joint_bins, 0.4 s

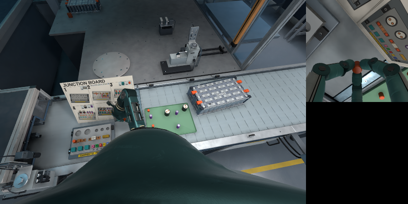R joints -13 15 87 41 -105 92, 424 153 81, -2 -1 -100, 37 -93 0, 12, tips 0 -14 152, 13 7 152, -13 7 151. Torso joints 827. Base. Camera 96 -5 855, 50 -4 -87, -8 -100 0

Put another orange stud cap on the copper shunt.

70 148 99 126 131 117 0 128 128 128 128 128 128 128 128 128 128 128 128 128
